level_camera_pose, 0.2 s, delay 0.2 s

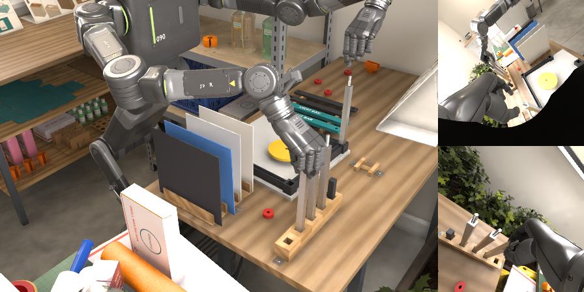R 159 613 804, 1 100 0, 75 0 -66, 6, tips 15 32 124, 15 63 125, 6 43 74, -10 40 66, -21 39 60. L 339 515 1161, -1 100 0, 67 1 74, 18, tips 15 -24 124, 15 -70 126, 6 -44 75, -10 -41 66, -21 -40 59. Base. Camera 1629, -3 56 83, 100 5 0
R540653451501600500575500434006t500500500i500500500m500500500r500500500l500500500 L585629540499600500567501574018t500500500i500500500m500500500r500500500l500500500 B500500500

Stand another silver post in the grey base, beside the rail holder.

R540653451501600500575500434000t502525491i504476491m500500497r500500497l500500497 Lm500501499
